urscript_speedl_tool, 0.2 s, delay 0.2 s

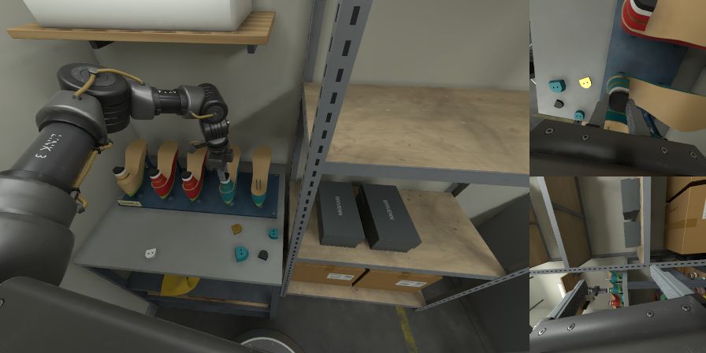R 215 769 -106, 14 -10 98, 14 99 8, 110. L -153 544 522, 0 100 0, 9 0 100, 30. Base. Camera 744, 0 73 69, 100 0 0

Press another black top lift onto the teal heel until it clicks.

speedl(in_tool([0.000, 0.000, 0.000, 0.00, 0.00, 0.00]), a=5) # right
rq_move(0) # right
speedl(in_tool([0.001, 0.000, 0.004, 0.00, 0.00, 0.00]), a=5) # left
rq_move(209) # left
set_base([0.000, 0.000, 0.00])
